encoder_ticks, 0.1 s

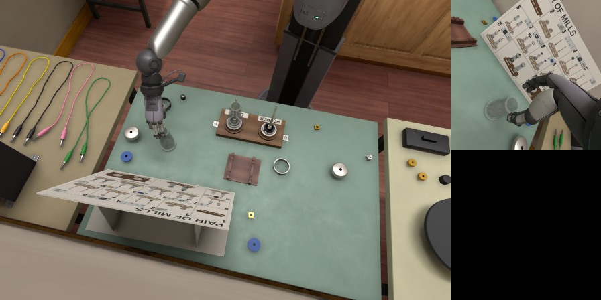R joints 106 21 23 41 0 -41 -51, 690 -216 148, -1 0 -100, 86 51 -1, 57, tips 12 4 104, 20 74 105, 5 74 105, -8 34 56. Torso joints 808. Base. Camera 943 168 897, -35 -21 -91, -54 84 2
3252,2288,2306,2510,2053,1579,1468,57,12,4,104,20,74,105,5,74,105,-8,34,56,808,0,0,2048

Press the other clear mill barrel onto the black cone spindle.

3224,2281,2314,2459,2057,1561,1461,58,12,4,104,20,74,105,5,74,105,-8,34,55,808,0,0,2048
